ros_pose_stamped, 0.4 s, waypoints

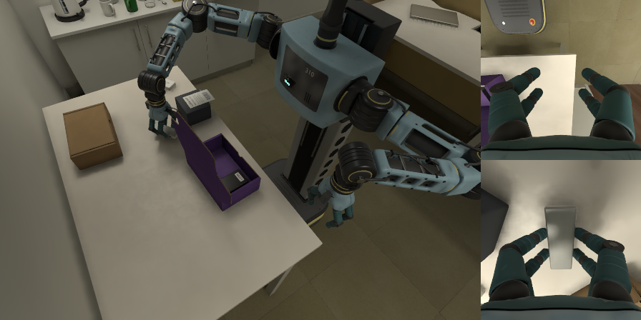R 530 -256 847, 0 0 -100, 82 57 0, 34, tips 19 -25 131, 19 25 131, -19 25 131, -19 -25 131. L 296 359 965, -1 -1 -100, 4 100 -1, 59, tips 18 38 131, 19 -38 131, -19 -38 131, -19 38 131. Base. Camera 680 494 1618, -34 -49 -80, -85 53 3
right_pose: {position: {x: 0.5304, y: -0.2559, z: 0.8469}, orientation: {x: 0.464, y: 0.886, z: 0.001, w: 0.002}}
right_gripper: {position: 0.0344}
right_thumb: {thumb_x: 0.0186, thumb_y: -0.0251, thumb_z: 0.1305}
right_index: {index_x: 0.0186, index_y: 0.0255, index_z: 0.1308}
right_middle: {middle_x: -0.0186, middle_y: 0.0254, middle_z: 0.1308}
right_ring: {ring_x: -0.0186, ring_y: -0.0253, ring_z: 0.1308}
left_pose: {position: {x: 0.2960, y: 0.3591, z: 0.9647}, orientation: {x: -0.020, y: -1.000, z: 0.003, w: 0.003}}
left_gripper: {position: 0.0593}
left_thumb: {thumb_x: 0.0184, thumb_y: 0.0379, thumb_z: 0.1311}
left_index: {index_x: 0.0186, index_y: -0.0377, index_z: 0.1312}
left_middle: {middle_x: -0.0186, middle_y: -0.0379, middle_z: 0.1313}
left_ring: {ring_x: -0.0186, ring_y: 0.0377, ring_z: 0.1311}
base: {forward: 0.0000, left: 0.0000, turn_left: 0.000}

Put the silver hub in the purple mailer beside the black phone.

right_pose: {position: {x: 0.4975, y: -0.2407, z: 0.9267}, orientation: {x: 0.495, y: 0.869, z: -0.002, w: -0.001}}
right_gripper: {position: 0.0195}
right_thumb: {thumb_x: 0.0186, thumb_y: -0.0132, thumb_z: 0.1271}
right_index: {index_x: 0.0186, index_y: 0.0059, index_z: 0.1243}
right_middle: {middle_x: -0.0186, middle_y: 0.0058, middle_z: 0.1243}
right_ring: {ring_x: -0.0186, ring_y: -0.0054, ring_z: 0.1243}
left_pose: {position: {x: 0.2954, y: 0.3592, z: 0.9649}, orientation: {x: -0.020, y: -1.000, z: 0.004, w: 0.002}}
left_gripper: {position: 0.0596}
left_thumb: {thumb_x: 0.0184, thumb_y: 0.0382, thumb_z: 0.1311}
left_middle: {middle_x: -0.0186, middle_y: -0.0383, middle_z: 0.1314}
left_ring: {ring_x: -0.0186, ring_y: 0.0378, ring_z: 0.1311}
base: {forward: 0.0000, left: 0.0001, turn_left: 0.000}
